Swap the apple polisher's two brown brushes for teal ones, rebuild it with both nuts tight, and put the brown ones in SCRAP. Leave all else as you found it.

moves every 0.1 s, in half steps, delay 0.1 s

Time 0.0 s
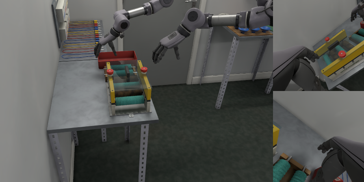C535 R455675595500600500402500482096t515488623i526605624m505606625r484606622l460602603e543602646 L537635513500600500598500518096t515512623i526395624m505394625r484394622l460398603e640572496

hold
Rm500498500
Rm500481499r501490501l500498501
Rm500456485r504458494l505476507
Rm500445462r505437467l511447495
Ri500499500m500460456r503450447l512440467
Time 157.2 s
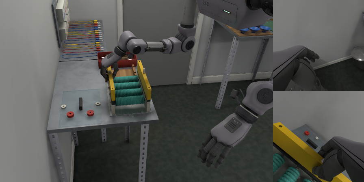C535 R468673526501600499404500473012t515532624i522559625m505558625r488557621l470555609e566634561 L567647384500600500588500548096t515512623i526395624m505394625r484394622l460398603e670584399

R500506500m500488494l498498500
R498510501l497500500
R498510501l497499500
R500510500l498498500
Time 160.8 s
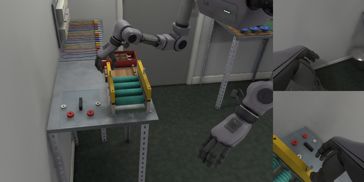C535 R461659528507600505407508464040t515519624i523574625m505574625r487574622l466575609e552634563 L567648384500600500588500548096t515512623i526395624m505394625r484394622l460398603e670584399

R435532480510496499500
R444562461501512510500
R451580447492520517500
R447578442485522514500
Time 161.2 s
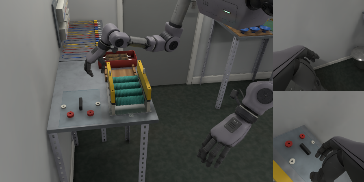C535 R449669522504600507405506468040t515519624i523574625m505574625r487574622l466575609e545633553 L567647383500600500588500548096t515512623i526395624m505394625r484394622l460398603e670584399

R439564440477520508500
R430556438471516501500
R431556444470514497500
R443560455474510496500
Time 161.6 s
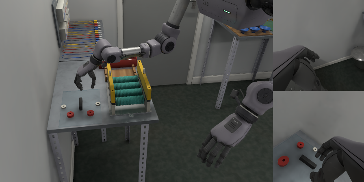C535 R435681509503599490402500479040t515519624i523574625m505574625r487574622l466575609e534629545 L567647384500600500588500548096t515512623i526395624m505394625r484394622l460398603e670584399

R463560470481508497500
R481550484
R494534493496502501500
hold
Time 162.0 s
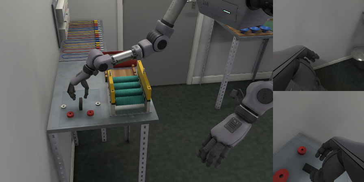C535 R430691505504598481402501482040t515519624i523574625m505574625r487574622l466575609e527626542 L567647384500600500588500548096t515512623i526395624m505394625r484394622l460398603e670584399

hold
hold
hold
R500510500t500504500i500496500m500496500r500497500l501496500
R499524498t500505500i500495500m500495500r500495500l501494500
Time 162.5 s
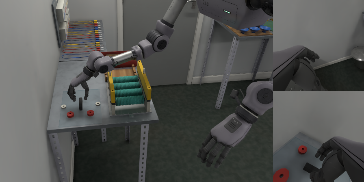C535 R430692505504598481402500482039t515520624i523573625m505573625r487574622l466574609e527626542 L567647384500600500588500548096t515512623i526395624m505394625r484394622l460398603e670584399

R501536498498500501500i500495500m500495500
R501542498t500504500i500495500m500495500r500495500l501495500
R500538500t500503500i500495500m500495500r500495500l501495500
R500528500t500504500i500495500m500495500r500495500
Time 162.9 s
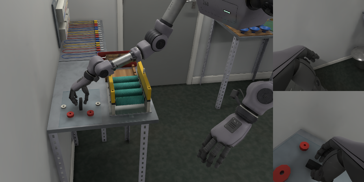C535 R430700504504598480402500482026t515525624i522567625m505567625r487567622l468567609e525624540 L567647384500600500588500548096t515512623i526395624m505394625r484394622l460398603e670584399

R500514500t500504500i499495500m500495500r500495500l501496500
Rt500504500i499495500m500495500r500495500l501496500
Rt500504500i499495500m500495500r500495500l501496500
Rt500504500i499494500m500494500r500495500l501496500
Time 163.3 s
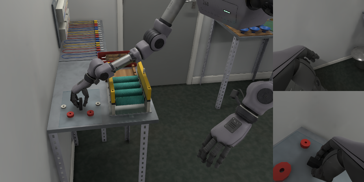C535 R430702504503598480402500482016t515530624i522561626m505561626r488561622l469562609e524623539 L567647384500600500588500548096t515512623i526395624m505394625r484394622l460398603e670584399

Rt500504500i500496500m500499500r500495500l501496500
Rt500501500i500498499m500499499r501494500l501495500
Rt501515496i499492497m500496498r500498499l501495500
Rt503528488i499485493m500492496r500495498
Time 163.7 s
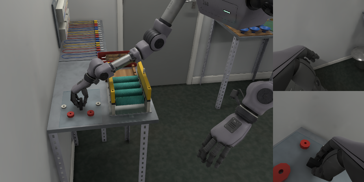C535 R430702504503598480402500482013t515530625i521558625m505559625r488557622l470557609e524623539 L567647384500600500588500548096t515512623i526395624m505394625r484394622l460398603e670584399

Rt504537482i498481492m500490496r500494498l500498500
Rm500491496r500495498l500497499
R498500501500502500500t505536483i498481492m500490496r500494498l500496499
Rl500496499
R500500500l500497499
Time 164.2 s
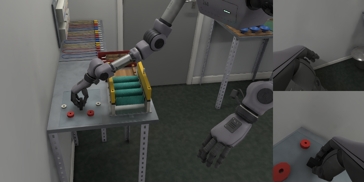C535 R430702504503598480402500482010t515532624i521557625m505557625r488557622l470556609e524623539 L567647384500600500588500548096t515512623i526395624m505394625r484394622l460398603e670584399

R500498500t505536482l500497499
R500484500500498500500
R500466500500496500500l499498499
R498438501501494502500m500490495l499499500
